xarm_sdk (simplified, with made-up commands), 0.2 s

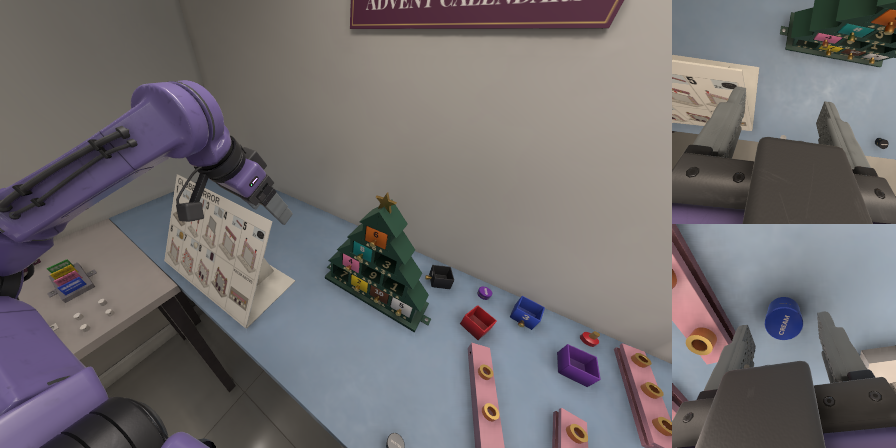R 453 -576 902, 0 0 -100, -24 -97 0, 64. L 439 298 1200, 45 -12 -88, -25 -97 0, 72. Base. Camera 129 32 1468, 72 30 -62, 38 -93 0
right.set_servo_cartesian([452.6, -576.4, 902.4, -179.9, 0.2, -14.0])
right.set_gripper_position(578)
left.set_servo_cartesian([438.8, 298.1, 1199.7, -180.0, -28.0, -14.6])
left.set_gripper_position(652)
base.move(0.0, 0.0, 0.0)

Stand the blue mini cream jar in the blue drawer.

right.set_servo_cartesian([452.5, -576.5, 884.7, -180.0, 0.1, -14.0])
left.set_servo_cartesian([439.0, 298.2, 1199.6, -180.0, -28.0, -14.6])
